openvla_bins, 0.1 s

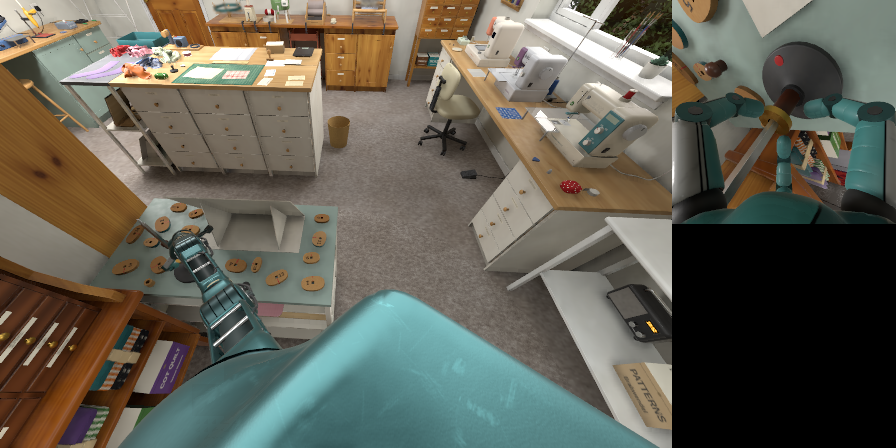R -547 128 812, -49 49 72, 42 86 -30, 50, tips 0 -34 139, 29 17 138, -29 17 138. Base. Head -54 53. Camera 1581, 0 -60 -80

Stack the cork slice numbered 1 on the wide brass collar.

129 126 126 128 128 128 92 128 128 128 128 128 128 128 128 128 128 128 128 128 128
